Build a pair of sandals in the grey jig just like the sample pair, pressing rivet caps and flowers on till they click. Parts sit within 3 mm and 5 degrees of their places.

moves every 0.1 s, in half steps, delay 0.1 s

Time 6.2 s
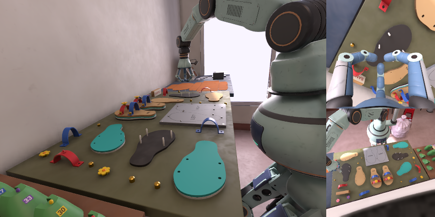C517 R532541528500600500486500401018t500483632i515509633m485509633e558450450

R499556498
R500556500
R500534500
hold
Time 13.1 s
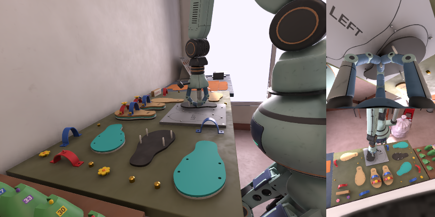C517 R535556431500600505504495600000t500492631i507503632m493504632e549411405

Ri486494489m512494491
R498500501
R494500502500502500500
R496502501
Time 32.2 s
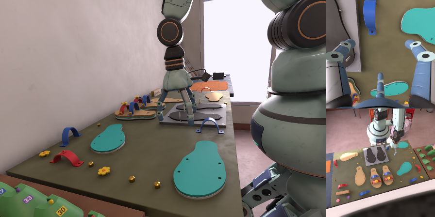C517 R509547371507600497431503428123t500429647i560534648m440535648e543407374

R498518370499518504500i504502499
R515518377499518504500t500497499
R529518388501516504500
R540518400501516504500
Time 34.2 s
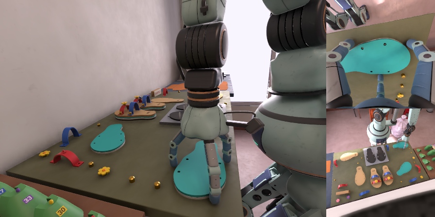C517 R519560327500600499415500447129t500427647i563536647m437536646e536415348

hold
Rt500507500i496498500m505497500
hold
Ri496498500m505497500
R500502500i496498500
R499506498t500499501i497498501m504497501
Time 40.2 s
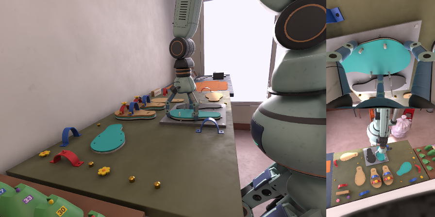C517 R518555410500600500448500586117t500434647i557533647m441533646e542411395

R500482500t500497500i503502500m497501500
R500474500t500495500i504503500m496502500
R500472500t500492500i507504500m494504500
R490472495t500494500i505503500m496504501
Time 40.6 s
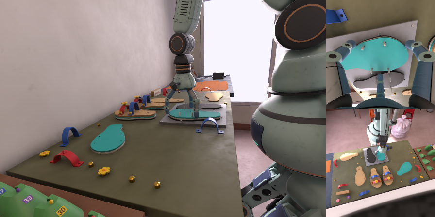C517 R518550410500600500448500586128t500428647i562536647m437535646e546408393

R476474487t500497500i503501500m498502501
R455478473500498500500
R431484460500496500500
R415494451
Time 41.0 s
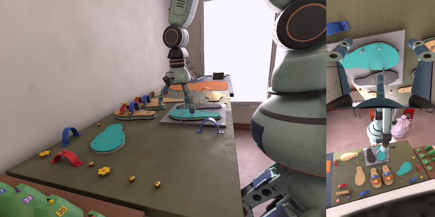C517 R508545404500600500447500585134t500425647i565538647m435537647e546407388

R407504443500498500500
R402510443498496501500
R402514443498496501500
R404518442498496501500
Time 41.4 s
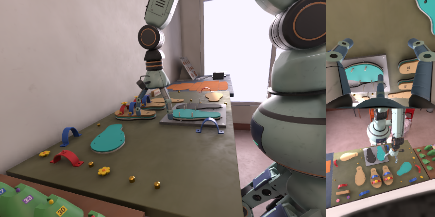C517 R490546394501600500446500584134t500425647i565538647m435537647e538411385

R403520440
R402520443501496502500
R405522444
R415522449499498503500
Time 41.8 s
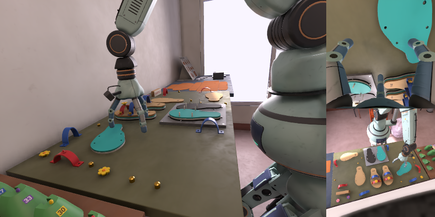C517 R466551379501600501443500582134t500425647i565538647m435537647e522424378

R426520456499498503500
R447516469
R468512481498498501500
R487506492
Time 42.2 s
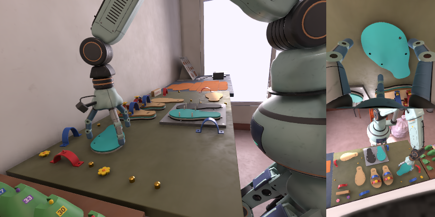C517 R454555372501600500442500582134t500425647i565537647m435537647e516431374

hold
R500500500501500502500
hold
hold
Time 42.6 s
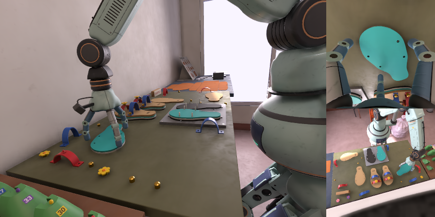C517 R453555371500600500442500581134t500425647i565537647m435537647e515433374

R499506503
R497512503
R497516503
R499516503
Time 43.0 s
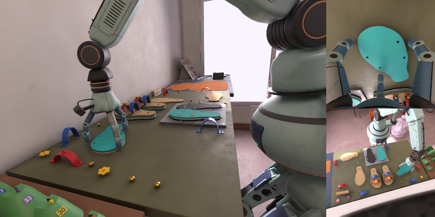C517 R452557372500600500442500581134t500425647i565537647m435537647e514434374

R500512500
R500508500
R500506500
hold
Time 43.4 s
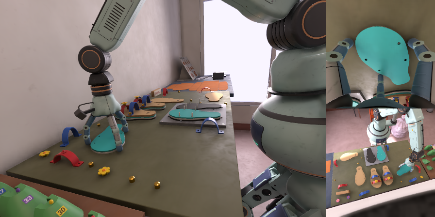C517 R452560372500600500442500581134t500425647i565537647m435537647e513435374

R500500500
hold
Rt500505500i495497500m504498500
R500504500
R500510500m504498500
R500514500t500503500i496498500m505498500
Rt500504500m506497500
Rm506497501
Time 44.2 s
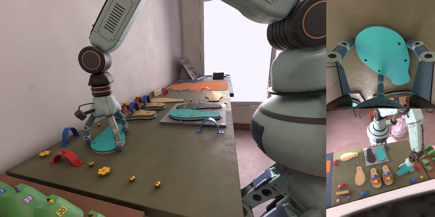C517 R452560372500600500442500581129t500427646i562536645m436536645e513436374

Rt500503501i494497502m506497502
Rt500508502i489493502m511494503
Rt500512502i484491502m516491503
Rt500512502i484491502m517491503
Rt500511502i486492502
Ri486492502m515492502
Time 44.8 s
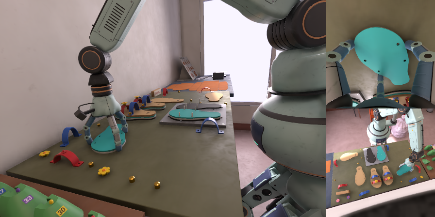C517 R452560372500600500442500581121t500430647i558533646m439534646e513436374

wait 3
R500498500
R503494501
R509486508500508500500t500509501i487493502m512494502
R521476518500516500500
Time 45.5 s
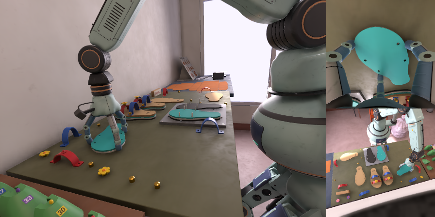C517 R452559372500600500442500581120t500431647i558533646m440534646e513435374

R540468537500530500500
R556468553500544500500i486492501m513493502
R573470566500554500500
R582474573500560500500
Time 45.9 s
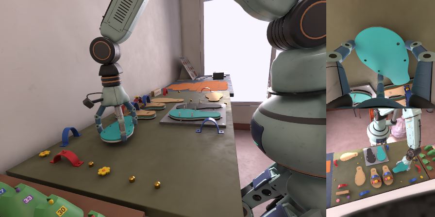C517 R461553380500600500462500592120t500431647i558533647m440534646e520427378

R586476578499564498500
R583480577499564498500
R583484577501566497500
R585486577501564497500
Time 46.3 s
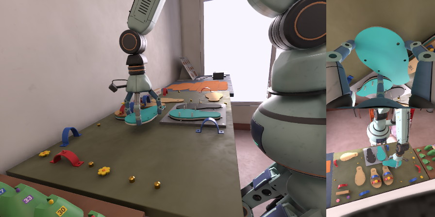C517 R481547398499600499515501599120t500431647i558533647m440534647e534415387

R585488577501564497500
R586492578502564499500
R583496577502564499500
R584496579501564497500
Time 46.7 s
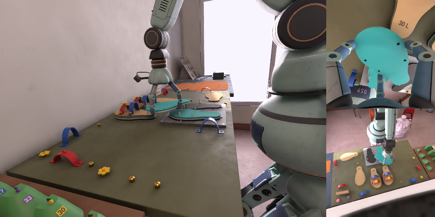C517 R500545416499600500561501580120t500431647i558533647m440534647e543410394

R583500577499562498500
R583502575502562499500i487492501m514494502
R576504569502556499500
R565506560501548497500
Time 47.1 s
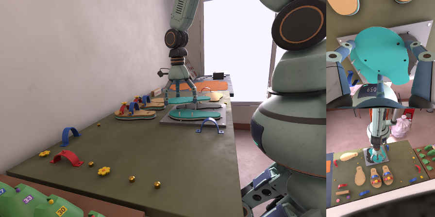C517 R519545432499600500591501542120t500431647i558533647m440534647e550408401

R547508543501534497500
R528508526502520499500
R512504511502510499500
hold
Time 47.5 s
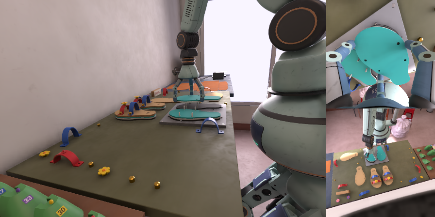C517 R528547440500600500598500520120t500431647i558533647m441534647e552409405

hold
R498502501
R498504501
R497508499
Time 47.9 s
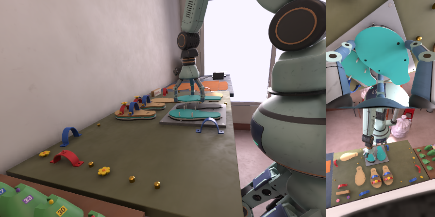C517 R528547440500600500598500520120t500431647i558533647m441534647e552409405

R499510498
R500512500
R500514500500502500500
R500514500
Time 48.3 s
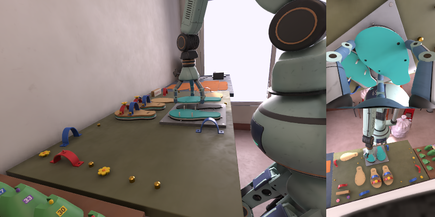C517 R527549440500600501598500520120t500431647i559533646m441535647e551411406

R500514500t501509501i486493502m512493502
R500514500t501508501i487493502
R500512500t501508501m511494502
R500510500t501508501
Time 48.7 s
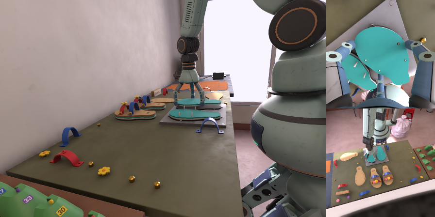C517 R527552440500600500598500519120t500431647i558533646m441534647e549412408

R500510500t501509501i485492501m513494501
R500510500t501509501i485491501m513493501
R502510499t501509501
R502510499t501509501i486492501
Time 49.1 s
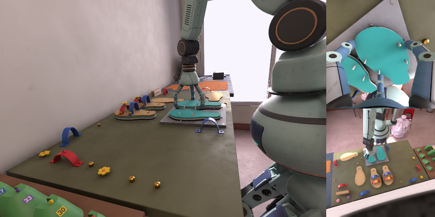C517 R527554440500600500598500519120t500431647i558533647m441534647e548414410

R500506500t501509501m512494501
hold
Rt501508501i488494502m511495502
Rt501507501m510496502
Rt501505501i492496501m507497501
Rt500502500i497498500m503499500
R500498500t500499500i501500500m499500500
R500490500t500497500i503501500m497501500
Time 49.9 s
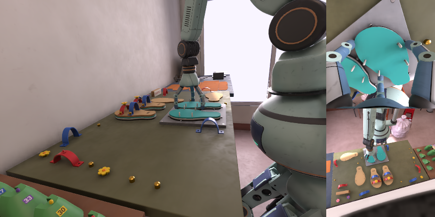C517 R528555440500600500598500519121t500430647i559534646m440534646e548414410

R501482502t500495500i504502500m496502500
R508478510500506500500t500494500i506504500m496503500
R516478522500516500500t500497500i504503500
R530484545500530500500
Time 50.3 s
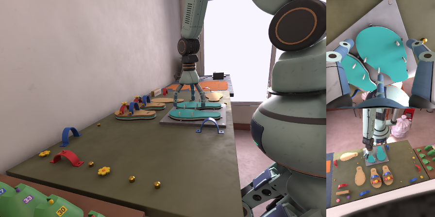C517 R529551442500600500599500516134t500424647i565537646m435537646e551411409

R545490563498542501500t500501500
R554496579500552500500
R561500587499558498500
R565504592499562498500
